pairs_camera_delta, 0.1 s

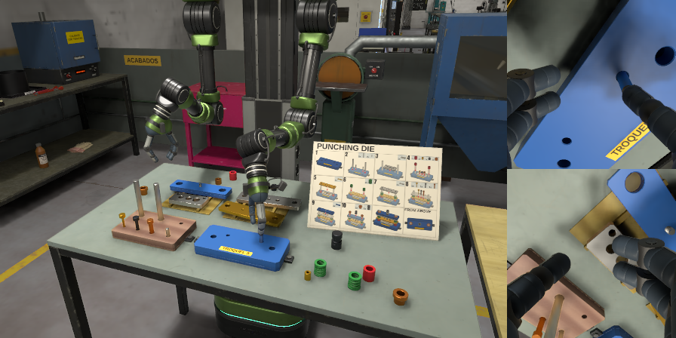R -321 -43 1333, 2 92 40, 85 -23 48, 33, tips 0 -26 146, 12 24 146, -12 24 146. L 16 162 1104, 3 93 36, 16 35 -92, 49, tips 0 34 145, 12 -32 147, -12 -32 146. Base. Camera 1540, -2 -92 -40

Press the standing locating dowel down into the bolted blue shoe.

R: position x=+0 y=+1 z=-1 grip=+1 thumb thumb_x=+0 thumb_y=+0 thumb_z=+0 index index_x=+0 index_y=+0 index_z=+0 middle middle_x=+0 middle_y=+0 middle_z=+0 | L: position x=+3 y=+16 z=+13 rotation rx=+2.6 ry=-0.1 rz=-0.1 grip=-3 thumb thumb_x=+0 thumb_y=-3 thumb_z=+2 index index_x=+0 index_y=-1 index_z=+0 middle middle_x=+0 middle_y=+1 middle_z=+0 | base forward=+0 left=+0 turn_left=+0.0
